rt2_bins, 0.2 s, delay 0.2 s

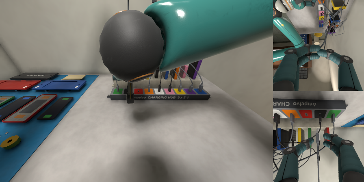R 517 25 122, 86 9 -50, -10 99 0, 25, tips 0 -21 145, 12 21 146, -12 21 147. L 509 -5 432, 0 -65 -76, 99 -9 8, 0, tips 0 6 130, 12 -4 131, -12 -3 131. Base. Head 0 33. Camera 197 0 258, 84 0 -54, 0 -100 0

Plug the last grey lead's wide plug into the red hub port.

0 128 128 128 128 128 128 234 128 130 128 128 126 128 128 126 128 128 128 128 128 128 128 255 128 128 128 128 128 128 128 128 128 128 128 128 128 128
